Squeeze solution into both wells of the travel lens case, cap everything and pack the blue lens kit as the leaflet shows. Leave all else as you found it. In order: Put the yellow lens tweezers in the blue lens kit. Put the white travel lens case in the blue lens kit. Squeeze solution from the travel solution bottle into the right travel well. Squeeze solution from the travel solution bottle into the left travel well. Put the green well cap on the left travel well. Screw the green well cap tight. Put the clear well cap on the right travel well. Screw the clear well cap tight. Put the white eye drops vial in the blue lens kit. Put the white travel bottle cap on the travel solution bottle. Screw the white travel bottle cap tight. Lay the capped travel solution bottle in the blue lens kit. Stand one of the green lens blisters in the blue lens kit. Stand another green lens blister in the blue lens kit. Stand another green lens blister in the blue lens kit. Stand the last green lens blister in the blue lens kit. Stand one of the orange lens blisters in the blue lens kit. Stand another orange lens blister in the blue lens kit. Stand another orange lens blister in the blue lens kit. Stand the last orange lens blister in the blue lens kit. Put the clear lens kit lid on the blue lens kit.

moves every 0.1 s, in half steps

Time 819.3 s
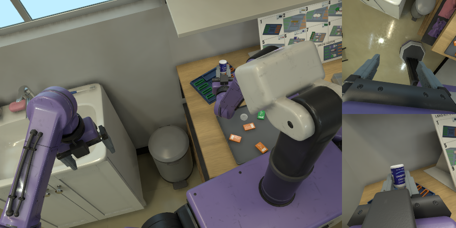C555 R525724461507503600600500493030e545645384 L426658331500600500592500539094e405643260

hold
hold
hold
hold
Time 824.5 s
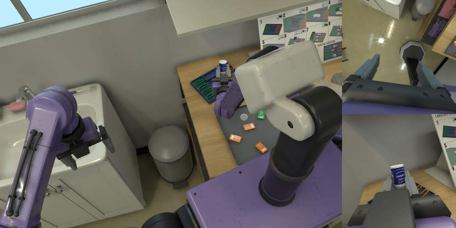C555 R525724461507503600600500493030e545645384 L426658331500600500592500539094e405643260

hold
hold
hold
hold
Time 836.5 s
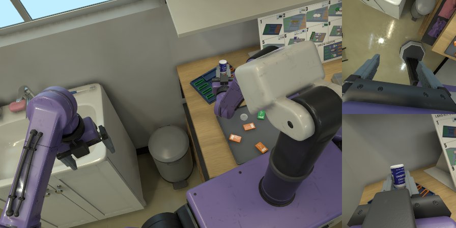C555 R525724461507503600600500493030e545645384 L426658331500600500592500539094e405643260

hold
hold
hold
hold
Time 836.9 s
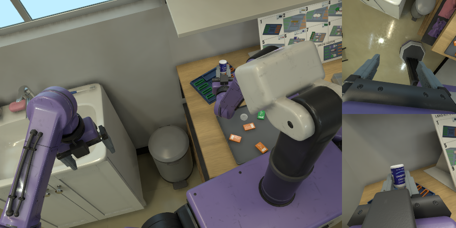C555 R525724461507503600600500493030e545645384 L426658331500600500592500539094e405643260

hold
hold
hold
hold
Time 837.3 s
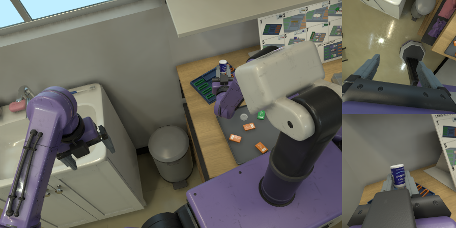C555 R525724461507503600600500493030e545645384 L426658331500600500592500539094e405643260

hold
hold
hold
hold
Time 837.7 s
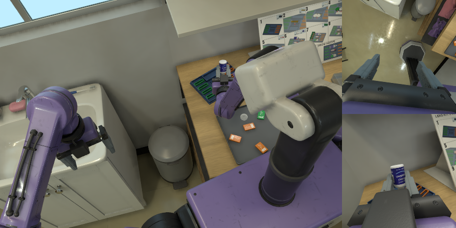C555 R525724461507503600600500493030e545645384 L426658331500600500592500539094e405643260

hold
hold
hold
hold
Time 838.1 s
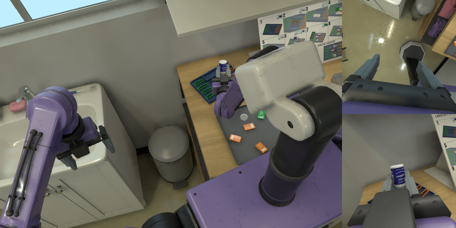C555 R525724461507503600600500493030e545645384 L426658331500600500592500539094e405643260

hold
hold
hold
hold
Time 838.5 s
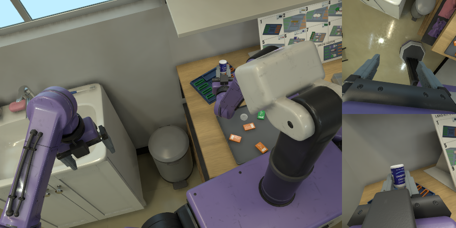C555 R525724461507503600600500493030e545645384 L426658331500600500592500539094e405643260

hold
hold
hold
hold
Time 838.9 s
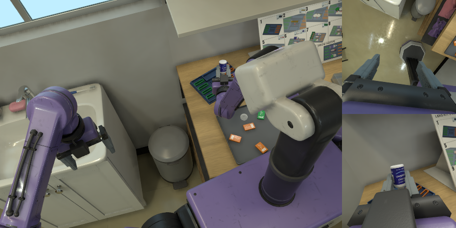C555 R525724461507503600600500493030e545645384 L426658331500600500592500539094e405643260

hold
hold
hold
hold
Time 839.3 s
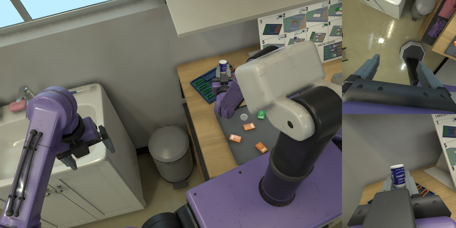C555 R525724461507503600600500493030e545645384 L426658331500600500592500539094e405643260

hold
hold
hold
hold
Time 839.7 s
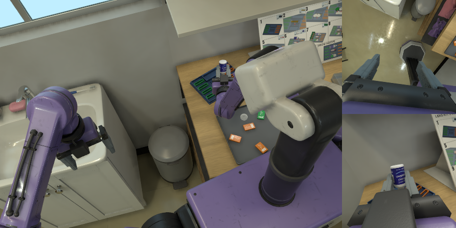C555 R525724461507503600600500493030e545645384 L426658331500600500592500539094e405643260

hold
hold
hold
hold
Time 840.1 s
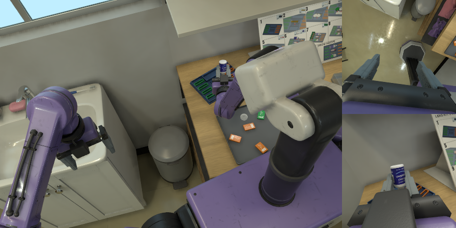C555 R525724461507503600600500493030e545645384 L426658331500600500592500539094e405643260

hold
hold
hold
hold
